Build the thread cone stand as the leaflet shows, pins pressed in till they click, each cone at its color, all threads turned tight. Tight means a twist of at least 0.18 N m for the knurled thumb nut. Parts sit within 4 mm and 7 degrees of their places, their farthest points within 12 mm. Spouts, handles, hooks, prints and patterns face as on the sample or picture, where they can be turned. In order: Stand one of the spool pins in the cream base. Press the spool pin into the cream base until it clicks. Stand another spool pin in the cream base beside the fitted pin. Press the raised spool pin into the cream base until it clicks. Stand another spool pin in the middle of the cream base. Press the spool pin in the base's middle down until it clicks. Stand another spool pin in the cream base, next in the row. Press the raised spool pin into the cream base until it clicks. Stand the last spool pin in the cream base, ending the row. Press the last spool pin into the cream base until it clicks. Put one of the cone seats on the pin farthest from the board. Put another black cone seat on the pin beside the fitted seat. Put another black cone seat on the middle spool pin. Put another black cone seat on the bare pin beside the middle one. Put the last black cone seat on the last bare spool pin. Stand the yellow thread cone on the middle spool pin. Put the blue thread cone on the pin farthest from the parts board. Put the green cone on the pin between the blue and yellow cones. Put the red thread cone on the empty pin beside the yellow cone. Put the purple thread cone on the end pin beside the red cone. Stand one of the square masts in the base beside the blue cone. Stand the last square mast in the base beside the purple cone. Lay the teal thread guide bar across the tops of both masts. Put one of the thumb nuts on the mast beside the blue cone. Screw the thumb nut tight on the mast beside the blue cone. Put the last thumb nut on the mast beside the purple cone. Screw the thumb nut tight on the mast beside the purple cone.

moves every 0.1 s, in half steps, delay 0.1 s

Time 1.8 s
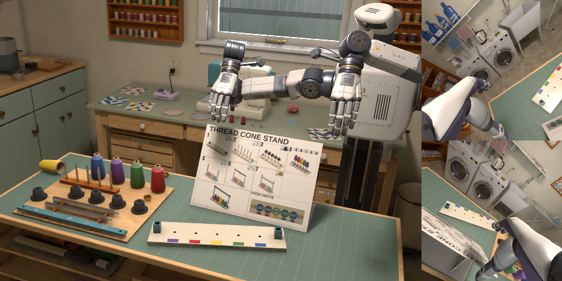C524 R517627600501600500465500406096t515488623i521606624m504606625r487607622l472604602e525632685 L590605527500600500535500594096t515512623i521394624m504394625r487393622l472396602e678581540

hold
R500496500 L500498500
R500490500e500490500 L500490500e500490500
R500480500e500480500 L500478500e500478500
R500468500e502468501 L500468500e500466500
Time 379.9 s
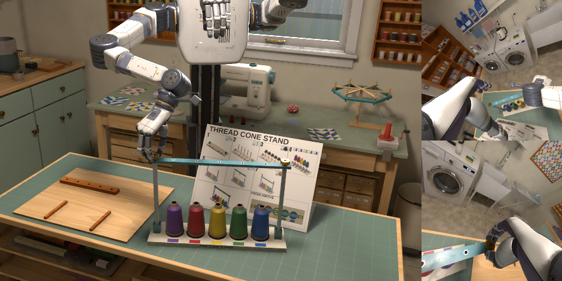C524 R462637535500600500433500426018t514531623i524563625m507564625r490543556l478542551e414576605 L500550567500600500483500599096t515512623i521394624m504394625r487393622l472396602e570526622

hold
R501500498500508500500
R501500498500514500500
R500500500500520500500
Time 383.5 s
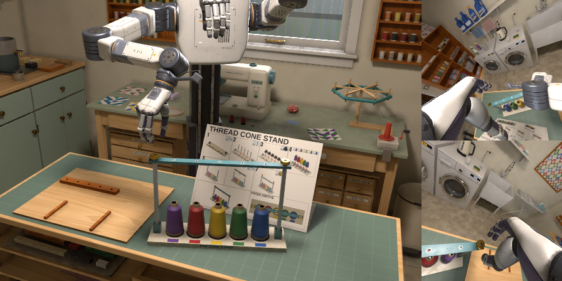C524 R463621539500600499441500419039t516520625i524574626m506574625r490540562l479539556e409569607 L500550567500600500483500599096t515512623i521394624m504394625r487393622l472396602e570526622

R504490512r500500502l500500502
Rr500500502
Rr500500502
Rr500500502l500501501
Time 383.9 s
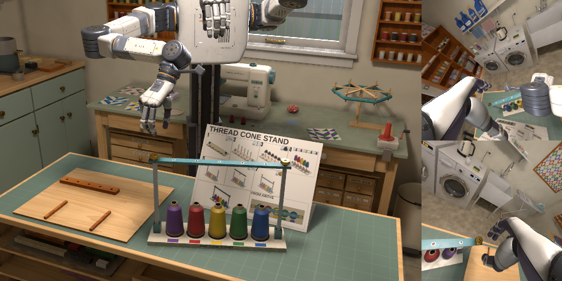C524 R464618542500600500441500419039t516520624i524574626m506574625r490540564l479538559e408568607 L500550567500600500483500599096t515512623i521394624m504394625r487393622l472396602e570526622

hold
hold
hold
hold
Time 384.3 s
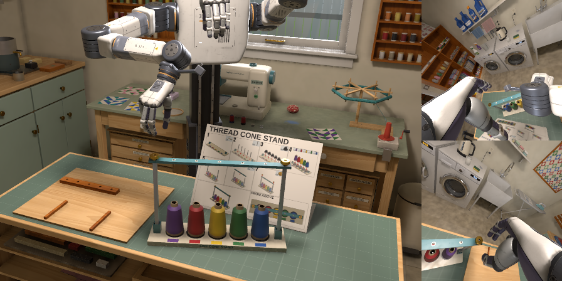C524 R464618542500600500441500419039t516520624i524574626m506574625r490540566l479539560e408568607 L500550567500600500483500599096t515512623i521394624m504394625r487393622l472396602e570526622

hold
hold
hold
hold
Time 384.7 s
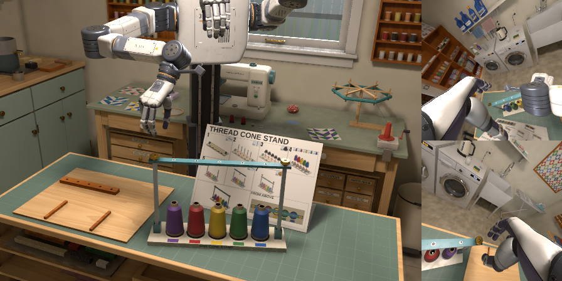C524 R464618542500600500441500419039t516520624i524574626m506574625r490540566l479539560e408568607 L500550567500600500483500599096t515512623i521394624m504394625r487393622l472396602e570526622

done
